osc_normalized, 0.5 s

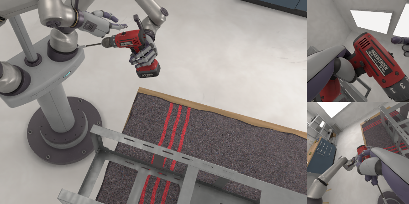R 391 186 576, -45 76 -47, 87 25 -42, 0, tips 36 86 104, 29 125 132, 6 28 83, -11 24 77. L 530 182 447, 8 -99 -8, -89 -4 -45, 0, tips 17 -46 134, 23 -54 137, 6 -49 135, -12 -59 133. Camera 1069 -342 1399, -32 40 -86, 72 69 6

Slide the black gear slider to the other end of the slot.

[0.059, -0.034, -0.104, 0.049, 0.055, 0.060, 1.00, 0.000, 0.000, 0.000, 0.000, 0.000, 0.000, 0.000, 0.000, 0.000, 0.000, 0.000, 0.000, 0.000, 0.000, 0.000, 0.000, 0.000, 0.000, 1.00, 0.000, 0.000, 0.000, 0.000, 0.000, 0.000, 0.000, 0.000, 0.000, 0.000, 0.000, 0.000]
